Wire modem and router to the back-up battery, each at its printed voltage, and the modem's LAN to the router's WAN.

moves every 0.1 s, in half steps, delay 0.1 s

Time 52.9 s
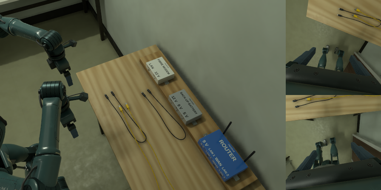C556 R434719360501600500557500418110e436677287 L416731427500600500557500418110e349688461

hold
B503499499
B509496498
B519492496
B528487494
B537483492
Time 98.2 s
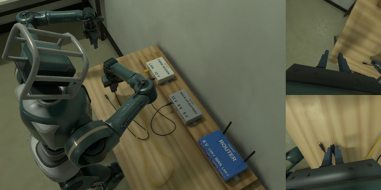C556 R469794456500600501595499531010e510715397 L435772517500600500563500422030e362715499

R593468469498566501500
R603488467498572501500
R605498466498576501500
R605502466498578501500e543486441
R605502466500578500500
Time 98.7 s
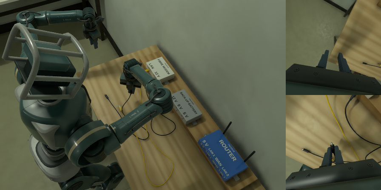C556 R494789447499600500596500471010e522711384 L435772517500600500563500422030e362715499

R607500465499576498500
R602502465498570501500
R601502467500562500500
R594502470499552498500
R580502474499534498500
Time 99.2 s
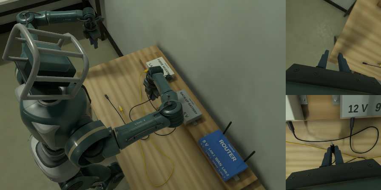C556 R522790438499600500558501418010e531710369 L435772517500600500563500422030e361715499

R564502478500518500500
R546502486500508500500
R529500491
R513500495
hold
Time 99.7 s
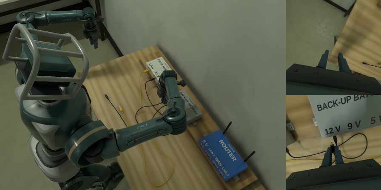C556 R535790433499600500546500411010e534711362 L435772517500600500563500422030e362715499

hold
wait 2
R510500481
R521502461
R527504450
R528508447e511492452
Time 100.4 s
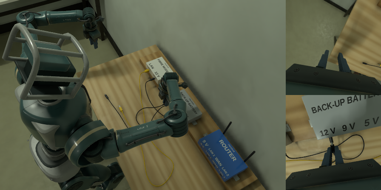C556 R538790427500600500546500411010e536711355 L435772517500600500563500422030e362715499

R526520457499500498500
R522530474
R517526489
R516514498
R514506503502500499500
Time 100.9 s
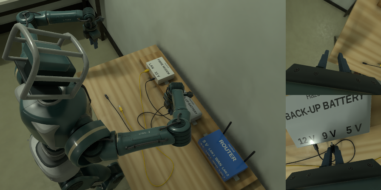C556 R545796419500600500546500411010e537713351 L435772517500600500563500422030e362715499

R509502505
R509500505
R509500505
R511500506499500498500
R514498507501500497500
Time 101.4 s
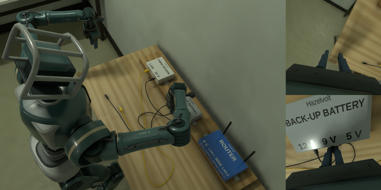C556 R547796420500600500547500411010e537714352 L435772517500600500563500422030e362715499

R514498507503500497500
R511498506
hold
hold
R514498507
R517500510
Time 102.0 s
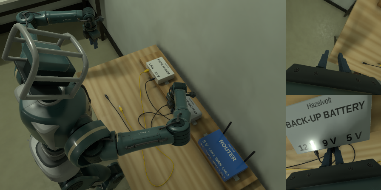C556 R547796421500600500547500412010e537714352 L435772517500600500563500422030e362715499

R520500511
R520500511504500494500
hold
hold
hold
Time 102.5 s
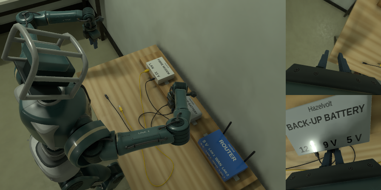C556 R548797421501600500547500412010e536714353 L434772516500600500563500422030e362715499

R509498505502500499500
R503498503
R501500502502500499500
R498500501
hold
R498498501500500500500
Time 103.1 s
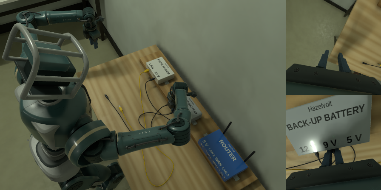C556 R548796421501600501547500412010e537714352 L435772517500600500563500422030e362715499

hold
hold
R497498499500500500517
hold
hold
R500500500
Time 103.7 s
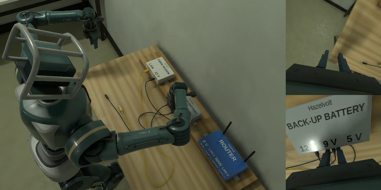C556 R548796421501600501547500411025e537714352 L435772517500600500563500422030e362715499

hold
hold
R499488498 L507504486500496500500
R497464497 L518508460500488500500
R486446482500498500503 L533514433500476500500
R470442454498494501500 L545520408500464500500
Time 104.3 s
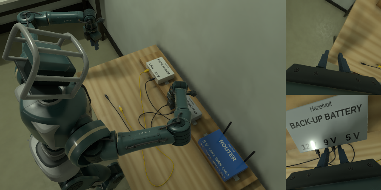C556 R548793421501600501547500411027e537712351 L437773513500600500566500425030e362715499

R471446428498488501500 L550522395500454500500
R480452409501484502500e502484452 L552522390500446500500e562498516
R488458406501484502500e493476399 L554522389500442500500e576496512
R493462408501484502500 L555522391500440500500e587500512
R496468422498486501500 L552524390500438500500e592506508
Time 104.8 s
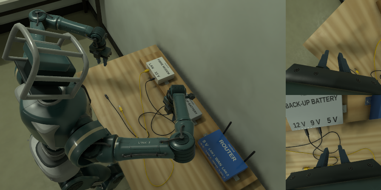C556 R542779402501600500556500417030e537704330 L450779485500600500592500460030e377715503

R497476439498490501500 L552524390500438500500
R498484453498494501500 L553524392500440500500
R500488468 L555524391499442498500
R499494481500498500500 L550528395499446498500
R500496494 L546534406500452500500
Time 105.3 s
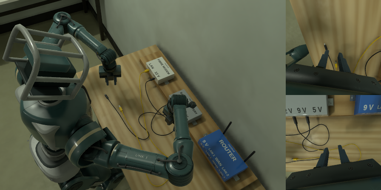C556 R541772386500600500562500422030e533704313 L464785454500600500599500515030e407718502

L537542422500462500500
L528550446499474498500
L514546471499486498500
L506536489499494498500
L501522497
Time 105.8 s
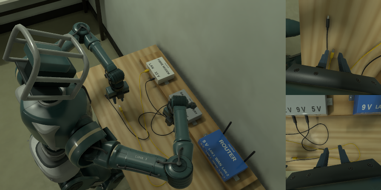C556 R541772385500600500563500422030e533704312 L473798435500600499590501544030e427728493

L499510503
hold
L500500500
hold
hold
hold
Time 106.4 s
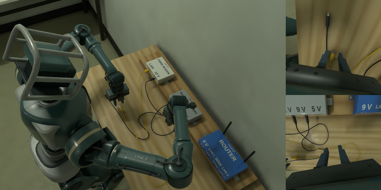C556 R541772385500600500563500422030e533704312 L473800435500600499590500544030e426729493

L501514502501502502489
L503528501
L502532499502502499500
L500528500
L500520500
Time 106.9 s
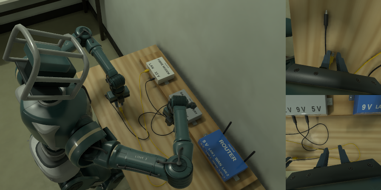C556 R541772385500600500563500422030e533704312 L473806435500600500590500543019e427732492

L502512499e503500497
hold
L500504500
hold
R500500500 L500500500500500500481
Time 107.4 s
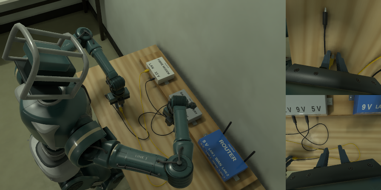C556 R541772385500600500563500422030e533703312 L474808435500600500590500543019e428732491

hold
hold
hold
hold
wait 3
R500500500500500500503 L500474500
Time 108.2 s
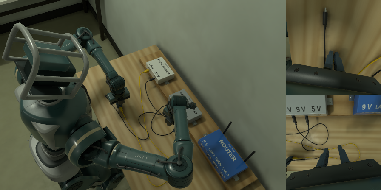C556 R541772385500600500563500422030e533703312 L474808435500600500590500543007e428732492

R497500503501500502500 L503448501501506497500
R480494521507500508500 L516430502506534483500
R459490543517500515500 L530424501510562466500
R435484563529500523500 L548432500505576455500
R422482579539500532500e503512503 L561448497500580452500
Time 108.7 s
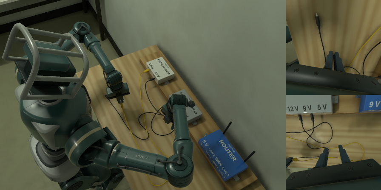C556 R534771392492599509563512423033e533704313 L478792435519598502597481512007e424722495

R418484585546502538500e503518503 L569464494494580453500
R417490588547502541500e506532504 L571474488488580455500
R430500576542500535500e507536508 L563482490482570462500e467502514
R442510565535500527500e508534514 L555486491481560469500e483496507
R451518555526500522500 L551488492481552475500
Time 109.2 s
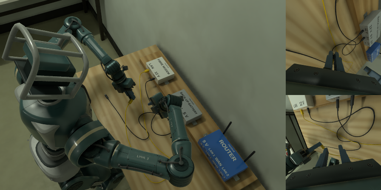C556 R515768412465583543552555435033e535710315 L494784433546584472573446457007e415721499

R460528544519500516500 L552490494483546479500
R471530534513502510500 L546492496487534484500
R479526524 L535496496493518492500
R488516513 L520498496
hold
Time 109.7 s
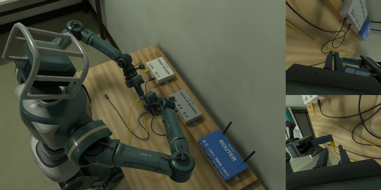C556 R505775424455571555544571445033e537718322 L507782432544571445545429445007e418728497

R500502500
hold
L501500502
hold
hold
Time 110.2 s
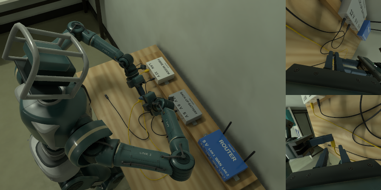C556 R505776424456571555544571445033e537718322 L508781432544571445545430445007e418727497

hold
R496510510500500500496
R492522518
R490524519 L500500500499500498500
R490520517
R492516512
